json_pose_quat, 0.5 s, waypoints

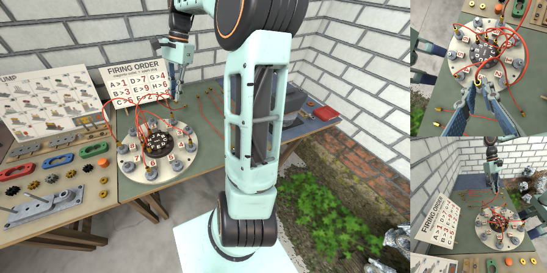R 505 21 250, -16 25 -95, 85 53 0, 16. Base. Camera -9 105 589, 60 -25 -76, -38 -92 0
{"arm": {"position": [0.505, 0.021, 0.250], "rotation": [0.133, -0.479, -0.865, -0.074], "gripper": 0.016}, "base": [0.000, 0.000, 0.000]}

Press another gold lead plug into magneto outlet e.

{"arm": {"position": [0.452, 0.100, 0.163], "rotation": [0.261, -0.462, -0.835, -0.143], "gripper": 0.000}}
